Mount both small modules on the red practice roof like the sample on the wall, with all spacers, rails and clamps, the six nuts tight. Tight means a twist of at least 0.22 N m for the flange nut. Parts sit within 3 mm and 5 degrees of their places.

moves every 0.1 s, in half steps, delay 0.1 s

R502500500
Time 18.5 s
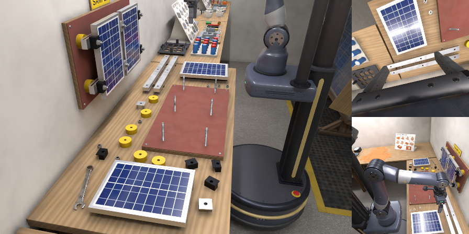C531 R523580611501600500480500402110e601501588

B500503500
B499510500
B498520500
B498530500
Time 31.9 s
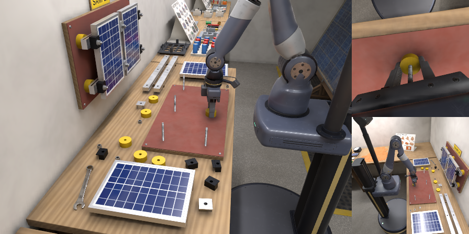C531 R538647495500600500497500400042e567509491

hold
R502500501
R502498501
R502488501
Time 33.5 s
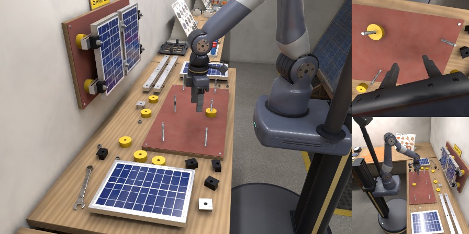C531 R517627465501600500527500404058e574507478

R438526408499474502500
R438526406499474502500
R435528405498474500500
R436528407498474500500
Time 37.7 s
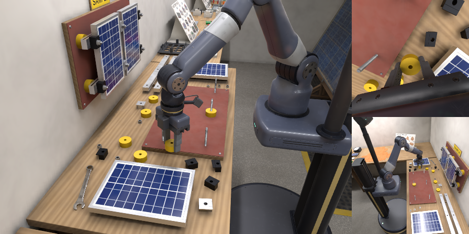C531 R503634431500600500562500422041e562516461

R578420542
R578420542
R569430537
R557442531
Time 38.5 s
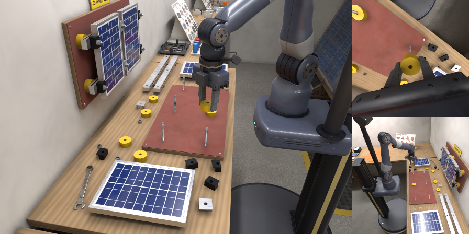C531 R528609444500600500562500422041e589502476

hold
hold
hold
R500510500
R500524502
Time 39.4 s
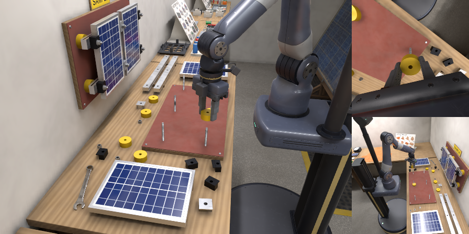C531 R528623444500600500562500422041e581505472

R500540502
R500526502
R500520502
R502522501
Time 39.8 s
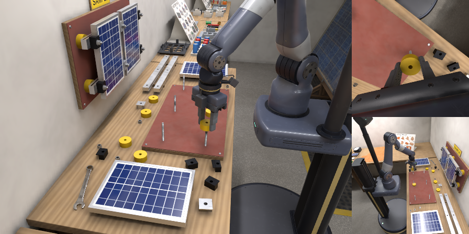C531 R528630444500600500562500422041e576507469

R500536500
R500550502
R500556502
R500558500
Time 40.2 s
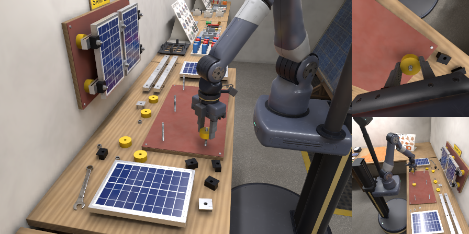C531 R528640444500600500562500422041e569511465

R500544500
R500530502
R500512502
hold
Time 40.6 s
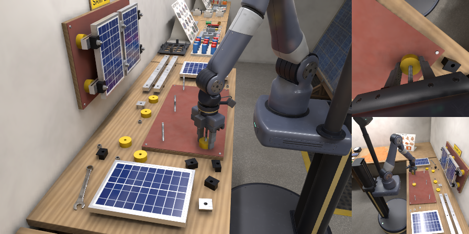C531 R528647444500600500562500422041e564515463

hold
R500500502500500500517
hold
hold
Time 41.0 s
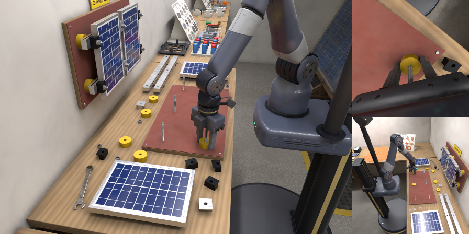C531 R528648444500600500562500422055e564515463

hold
R502492501
R500478500
R491464498
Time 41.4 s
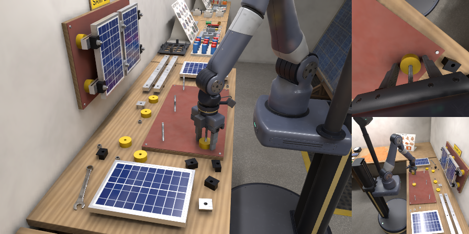C531 R528645444500600500562500422058e565514463

R478454495500502500500
R457458492500504500500
R431474486500506500500
R406490480500508500500
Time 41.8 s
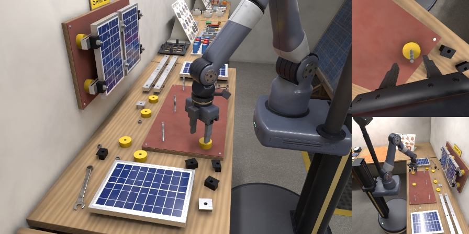C531 R515637441500600500559500420058e566513465

R390500473500510500500
R380502472500512500500
R378504472499512502500
R387502474499510502500
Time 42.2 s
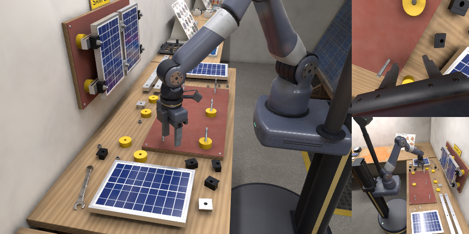C531 R492638436501600500553500415058e551524461

R398502478500510502500
R420502483500508500500
R448500488
R472498495499502502500
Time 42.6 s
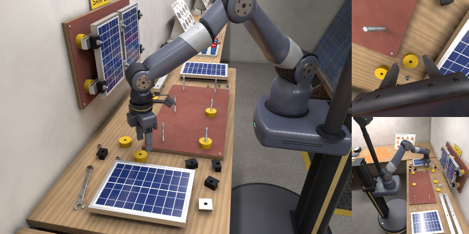C531 R474639432501600500548500412058e541536458

hold
hold
hold
hold
R502510500
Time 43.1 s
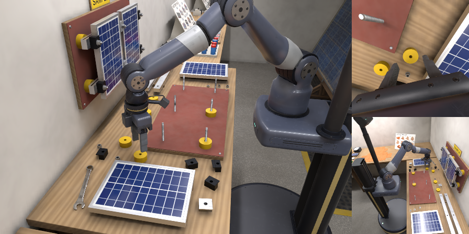C531 R473639431500600500548500412058e541537458

R502526500
R502542500
R502550501
R502544501
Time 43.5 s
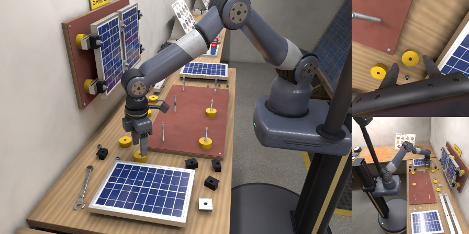C531 R473646431500600500548500412058e538541457

R500530502
R500516502
hold
hold
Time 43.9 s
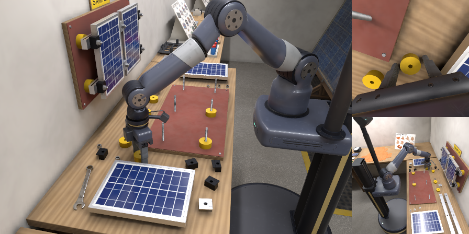C531 R473652431500600500548500412058e537543457

R502498501500500500477
hold
hold
hold
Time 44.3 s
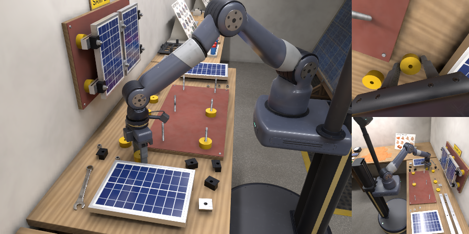C531 R473652431500600500548500412044e537543457

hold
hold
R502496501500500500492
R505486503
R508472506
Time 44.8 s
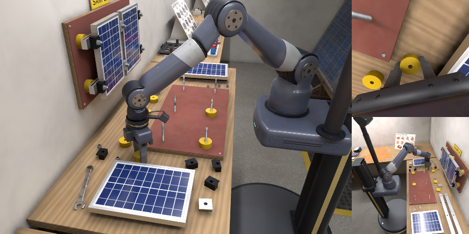C531 R473650431500600500548500412043e537543457

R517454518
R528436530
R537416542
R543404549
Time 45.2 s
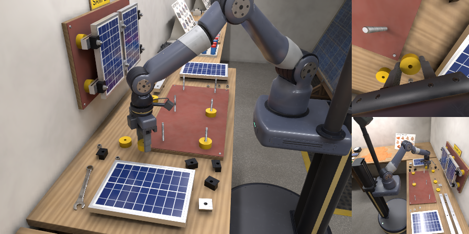C531 R478638437500600500548500412044e544531462

R545400551
R545402551
R542412545
R536424538
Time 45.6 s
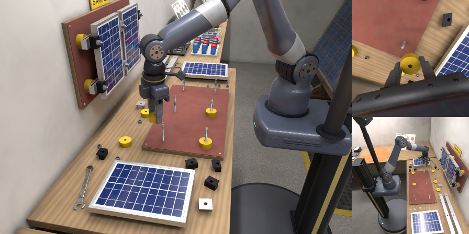C531 R488617447500600500548500412043e558516470

R523448527
R514468517
R506486509
hold
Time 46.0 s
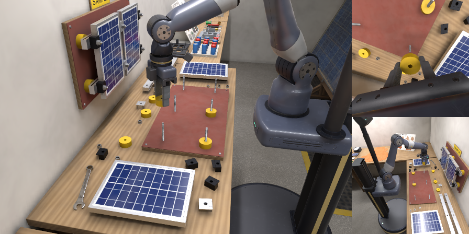C531 R491610451500600500548500412043e563513472

hold
R502498501
R502500501
R502510501
R500524502
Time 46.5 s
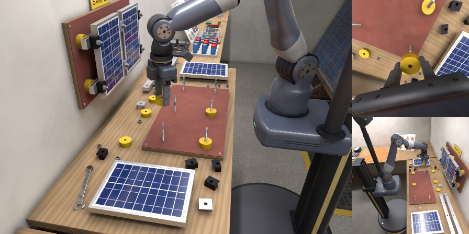C531 R491611451500600500548500412043e563513472

R500544502
R500562502
R500562500
R502556501
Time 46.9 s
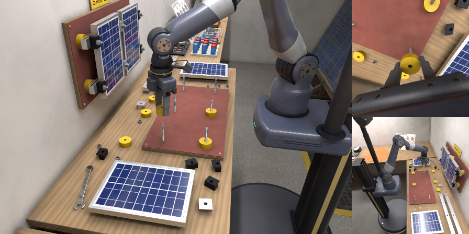C531 R491622451501600500548500412043e558516471

R502538501
R500524502
R502520501
R502524501
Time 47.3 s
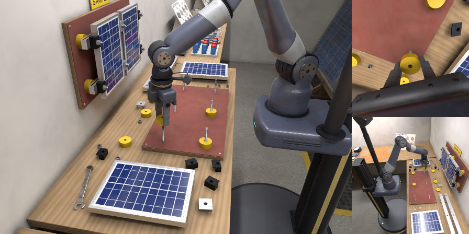C531 R491630451500600500548500412043e555519470

R502534501
R500548502
R500558502
R500556502
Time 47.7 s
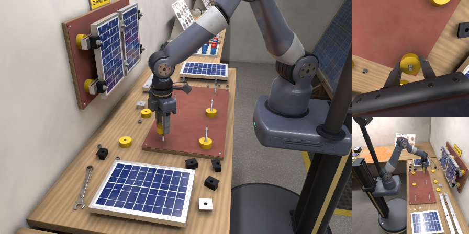C531 R491642451501600500548500412043e550523469

R502544501
R502528501
R502512501
R502502501
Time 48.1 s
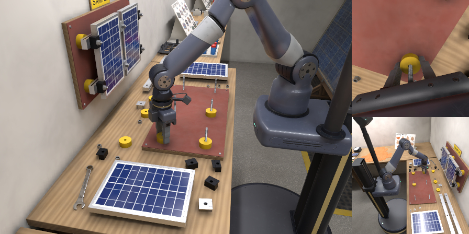C531 R491647451500600500548500412043e547527467

hold
hold
R502500501500500500515
hold
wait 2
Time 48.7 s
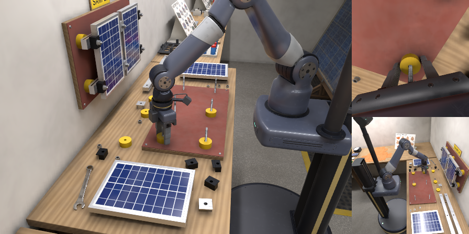C531 R491647451500600500548500412058e546527467

R500494500
R496486501498504500500
R481478498499510502500
R458476496501520504500
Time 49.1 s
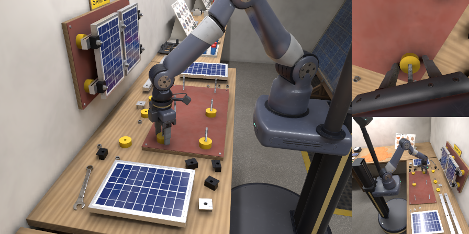C531 R490645451500600500546500411058e547526468

R432476492501532504500
R409474491499540506500
R399474498499536506500
R406482505501522504500
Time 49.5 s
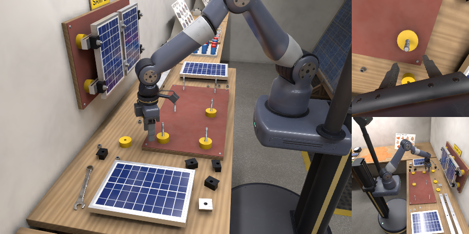C531 R473640450496600501523501403058e540533467

R428492508500512502500
R451496510
R475496508
hold
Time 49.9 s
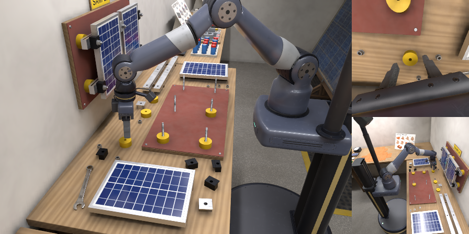C531 R458638451496600501515502401058e534541468

R500498500
hold
hold
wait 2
R504498501
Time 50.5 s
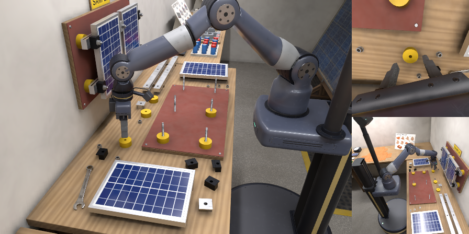C531 R458639451495600501515502401058e534541468

hold
hold
hold
R502512501
R500526502
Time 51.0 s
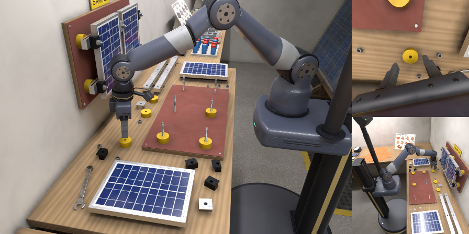C531 R458640451495600501515502401058e534542468

R500542502
R499548502
R500544502
R500530502
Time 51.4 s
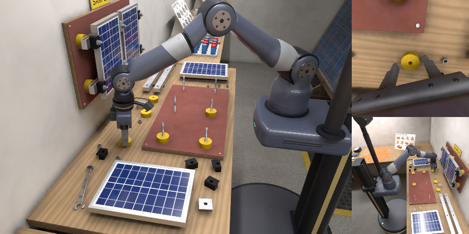C531 R458650451496600501515502401058e531547467

R500514502
hold
R502498501
hold
R502498500500500500477
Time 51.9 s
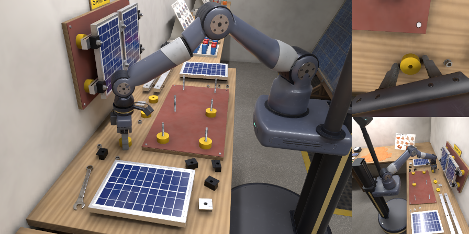C531 R457652451495600501515502401058e530548467

hold
hold
hold
hold
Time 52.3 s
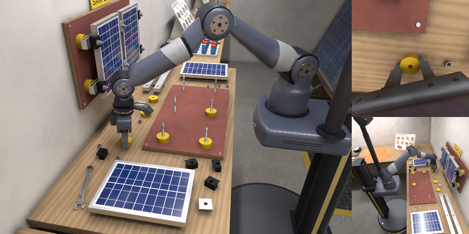C531 R457652451495600501515502401040e530548467

hold
R503496503
R505488505
R511476512
R523466527
R538460546498500500500
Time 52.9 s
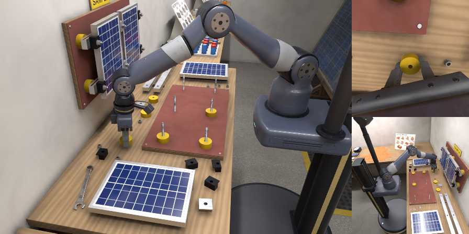C531 R459649453495600501515502401040e533544469

R555448565
R567438578
R570434584
R573434587
